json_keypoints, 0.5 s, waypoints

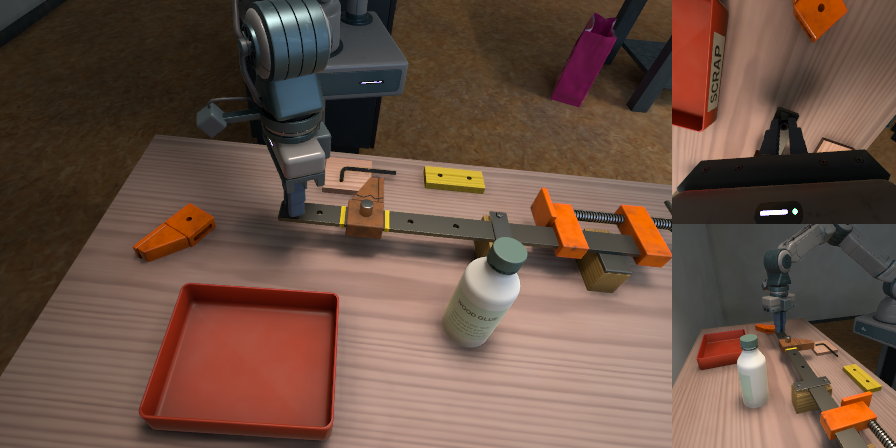R 631 -114 72, 0 1 -100, -99 -16 0, 12. Camera 1030 -160 475, -65 18 -74, 20 98 5
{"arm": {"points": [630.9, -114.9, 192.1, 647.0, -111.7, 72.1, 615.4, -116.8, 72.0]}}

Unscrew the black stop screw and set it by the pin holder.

{"arm": {"points": [630.2, -116.6, 193.1, 651.7, -104.6, 73.3, 610.2, -126.6, 72.8]}}
